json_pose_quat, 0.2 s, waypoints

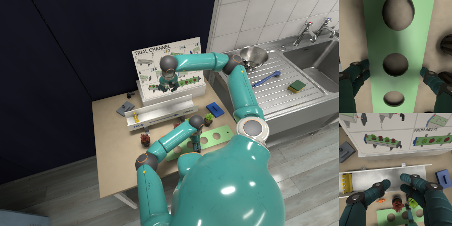R 487 -284 264, 23 -22 -95, -54 -84 7, 18, tips 0 -18 145, 12 17 146, -12 17 146. L 249 -216 17, 0 0 -100, 86 -50 0, 94, tips 0 55 146, 12 -56 147, -12 -55 147. Base. Camera 46 187 933, 40 -43 -81, -75 -66 -2
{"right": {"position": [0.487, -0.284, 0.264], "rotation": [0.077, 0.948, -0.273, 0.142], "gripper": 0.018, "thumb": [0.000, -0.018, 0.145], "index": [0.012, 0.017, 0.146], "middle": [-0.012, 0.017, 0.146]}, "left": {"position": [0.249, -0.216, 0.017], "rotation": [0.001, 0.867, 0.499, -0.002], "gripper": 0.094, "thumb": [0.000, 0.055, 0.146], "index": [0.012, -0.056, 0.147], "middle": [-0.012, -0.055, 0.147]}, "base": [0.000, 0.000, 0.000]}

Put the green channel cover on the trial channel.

{"right": {"index": [0.012, 0.016, 0.146]}, "left": {"position": [0.250, -0.213, 0.039], "rotation": [0.002, 0.868, 0.497, -0.001], "gripper": 0.079, "thumb": [0.000, 0.021, 0.142], "index": [0.012, -0.027, 0.146], "middle": [-0.012, -0.026, 0.146]}}
